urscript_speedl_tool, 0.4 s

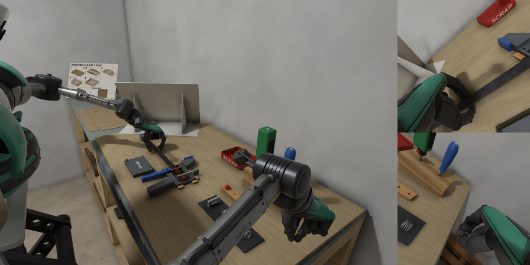R 199 385 353, -1 100 0, 84 0 54, 0, tips 15 41 124, 23 50 125, 6 50 125, -10 41 61, -21 40 54. L -193 475 915, 1 100 0, -85 1 -53, 33, tips 15 -23 124, 24 -71 126, 7 -71 126, -10 -40 65, -22 -40 59. Base. Camera 508, 0 40 92, 100 0 0

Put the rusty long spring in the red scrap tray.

speedl(in_tool([0.000, 0.000, 0.000, 0.00, 0.00, 0.00]), a=5) # right
rq_move(255) # right
set_thumb([0.000, 0.000, 0.000]) # right
set_index([0.000, 0.000, 0.000]) # right
set_middle([0.000, 0.000, 0.000]) # right
set_ring([0.000, 0.000, 0.000]) # right
set_little([0.000, 0.000, 0.000]) # right
speedl(in_tool([0.000, -0.002, -0.091, -0.01, -0.02, 0.00]), a=5) # left
rq_move(167) # left
set_thumb([0.000, 0.000, 0.000]) # left
set_index([0.000, 0.000, 0.000]) # left
set_middle([0.000, 0.000, 0.000]) # left
set_ring([0.000, 0.000, 0.000]) # left
set_little([0.000, 0.000, 0.000]) # left
set_base([0.000, 0.000, 0.000])
